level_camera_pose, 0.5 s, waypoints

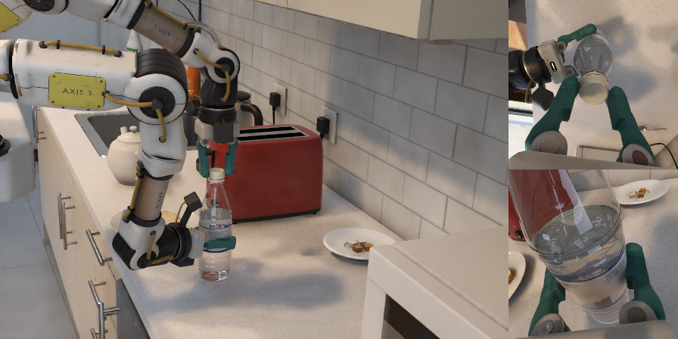R -56 544 1217, 66 21 72, 74 -1 -68, 63. L -55 405 1215, 0 100 0, 94 0 35, 30. Camera 627, 1 32 95, 100 -4 0
R486636554566521572574499432063 L486601554500600500594500535030

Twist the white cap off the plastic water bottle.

R486636554566521572574499432058 L486601554500600500511500599000
